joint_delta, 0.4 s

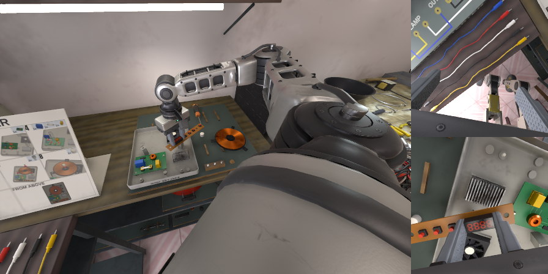R joints 90 64 -100 110 86 -80 50, 407 -292 899, 0 0 -100, 7 100 0, 39. L joints -29 129 35 107 122 -80 35, 403 295 1081, 0 0 -100, 0 -100 0, 110. Torso joints 410. Base. Head -52 45. Camera 90 -64 1286, 44 -56 -71, -79 -62 0

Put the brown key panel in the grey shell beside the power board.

R472335531526486480942496
